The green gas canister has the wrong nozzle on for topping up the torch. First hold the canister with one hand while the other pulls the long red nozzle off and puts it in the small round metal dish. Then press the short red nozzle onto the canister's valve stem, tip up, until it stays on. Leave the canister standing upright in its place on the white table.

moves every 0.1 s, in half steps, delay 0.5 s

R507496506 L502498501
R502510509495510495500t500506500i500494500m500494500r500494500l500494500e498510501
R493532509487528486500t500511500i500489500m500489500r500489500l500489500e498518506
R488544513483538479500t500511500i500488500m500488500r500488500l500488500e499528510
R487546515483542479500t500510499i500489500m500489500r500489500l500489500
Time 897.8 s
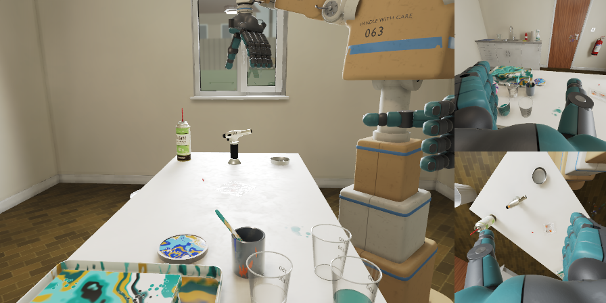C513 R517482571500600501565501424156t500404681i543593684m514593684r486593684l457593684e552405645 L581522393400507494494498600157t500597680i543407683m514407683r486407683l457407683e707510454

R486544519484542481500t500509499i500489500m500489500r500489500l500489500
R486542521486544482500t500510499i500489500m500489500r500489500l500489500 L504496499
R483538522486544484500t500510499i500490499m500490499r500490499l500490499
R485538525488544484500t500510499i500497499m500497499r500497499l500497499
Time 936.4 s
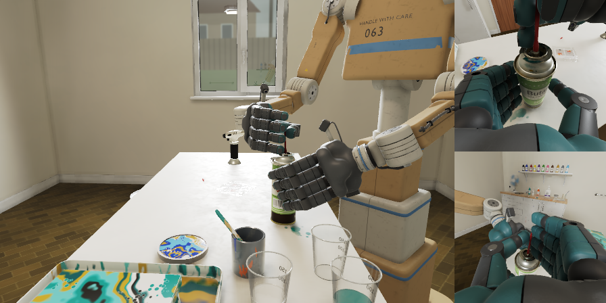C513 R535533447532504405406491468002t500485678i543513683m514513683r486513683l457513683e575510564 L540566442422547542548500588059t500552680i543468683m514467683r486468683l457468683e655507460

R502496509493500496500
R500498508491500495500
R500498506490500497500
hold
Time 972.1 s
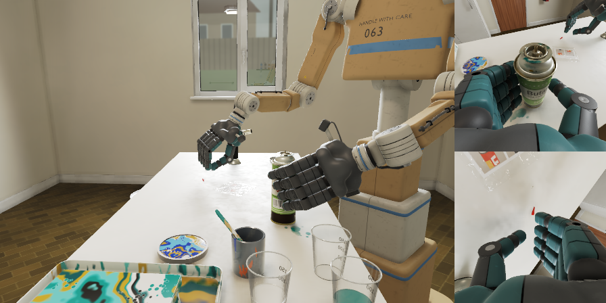C513 R480576539446584493425448460016t500477680i543520684m514520684r486520684l457520684e581515596 L540566442422547542548500588059t500552680i543468683m514467683r486468683l457468683e655507460

hold
hold
Rt500512499i500508500m500508500r500508500l500508500
Rt500524490
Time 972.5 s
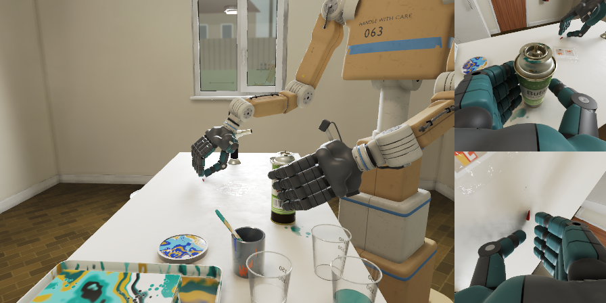C513 R476581538444583494425447460016t500477680i543520684m514520684r486520684l457520684e579514592 L540566442422547542548500588059t500552680i543468683m514467683r486468683l457468683e655507460

Rt500525488i500508499m500508499r500508499l500508499
Rt500524487i500507500m500507500r500507500l500507500
Rt500522487i500505500m500505500r500505500l500505500
Rt500517490
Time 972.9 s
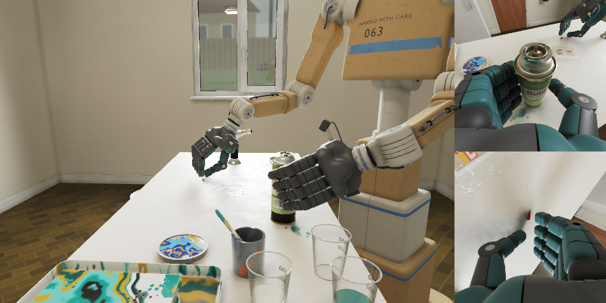C513 R476581538444583493425447460016t500477680i543520684m514520684r486520684l457520684e579514593 L540566442422547542548500588059t500552680i543468683m514467683r486468683l457468683e655507460

hold
hold
hold
hold
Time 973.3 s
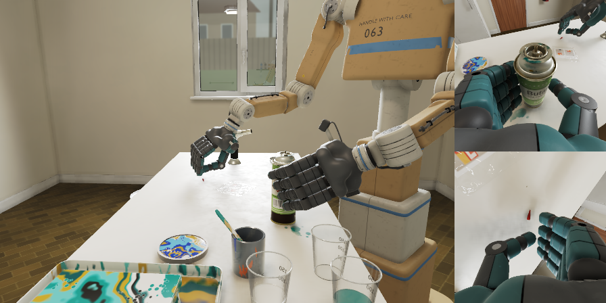C513 R476581538444583493425447460002t500501670i543529683m514529683r486529683l457529683e579514593 L540566442422547542548500588059t500552680i543468683m514467683r486468683l457468683e655507460

R502498501
R502502501
R500506500
R500508500500502500500
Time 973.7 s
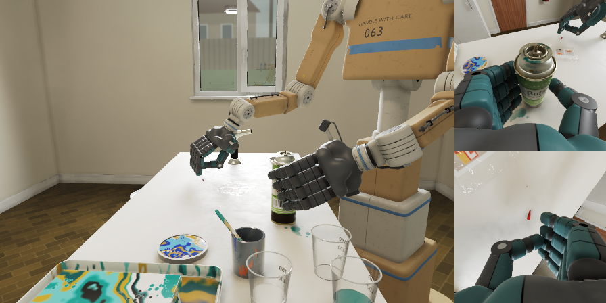C513 R476581538444583493425447460000t500514663i543531684m514531684r486531684l457531684e579514593 L540566442422547542548500588059t500552680i543468683m514467683r486468683l457468683e655507460

R501508502
R501506502
R502506501
R502506501
R501508502
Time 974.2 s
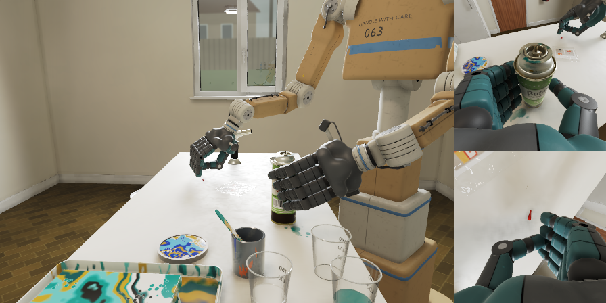C513 R475582538444583493425447460000t500515662i543531684m514531684r486531684l457531684e579514592 L540566442422547542548500588059t500552680i543468683m514467683r486468683l457468683e655507460

R500506500
R502504501
R502504499
R502504501
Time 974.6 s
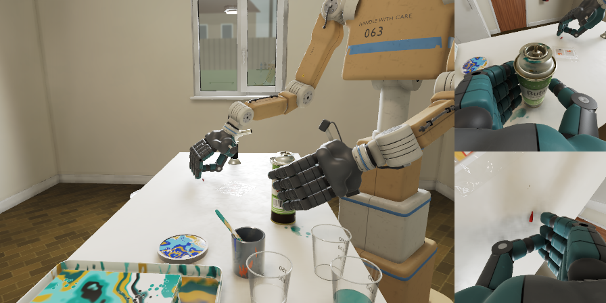C513 R475585538444583494425447461000t500515662i543531684m514531684r486531684l457531684e578514591 L540566442422547542548500588059t500552680i543468683m514467683r486468683l457468683e655507460

R504496501
hold
Ri500501500m500501500r500501500l500501500
hold
